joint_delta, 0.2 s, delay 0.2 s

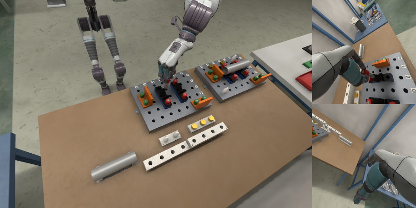R joints 95 89 -31 131 -94 86 -139, 542 -404 315, 0 0 -100, 100 0 0, 119, tips 21 -14 152, 30 130 154, 6 130 155. L joints 135 54 -97 95 108 -54 -30, 809 210 205, 15 3 -99, -42 91 -4, 8, tips 21 -37 153, 24 -76 154, 9 -55 79. Torso joints 351. Base. Camera 1169 -41 674, -45 27 -85, 38 92 9

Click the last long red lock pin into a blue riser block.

R496499505500500502500500t500500500i500500500 L479537492570500520476492t502481494i503519493m500500500 B500500500
